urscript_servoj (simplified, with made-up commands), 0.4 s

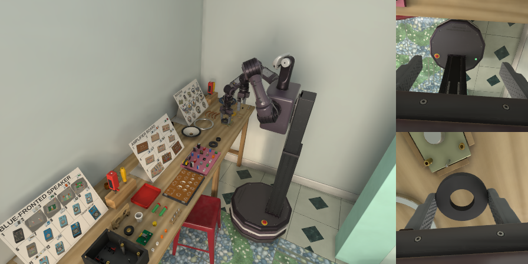R joints 105 33 -127 102 -60 6 84, 469 -166 876, 0 0 -100, -96 29 0, 70. L joints 156 10 -114 122 -41 49 -150, 307 -19 1130, 0 0 -100, 0 -100 0, 110. Torso joints 745. Base. Camera -123 1525 1964, 37 -74 -57, -88 -47 3
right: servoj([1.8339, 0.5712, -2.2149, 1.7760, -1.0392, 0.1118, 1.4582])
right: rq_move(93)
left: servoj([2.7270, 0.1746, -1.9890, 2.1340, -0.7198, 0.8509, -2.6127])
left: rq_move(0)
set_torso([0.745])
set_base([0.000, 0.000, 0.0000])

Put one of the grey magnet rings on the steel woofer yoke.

right: servoj([1.8195, 0.7882, -2.2095, 1.7541, -1.0833, 0.0869, 1.1263])
right: rq_move(116)
left: servoj([2.7246, 0.1749, -1.9925, 2.1352, -0.7190, 0.8469, -2.6148])
set_torso([0.746])
set_base([0.000, 0.000, -0.0002])
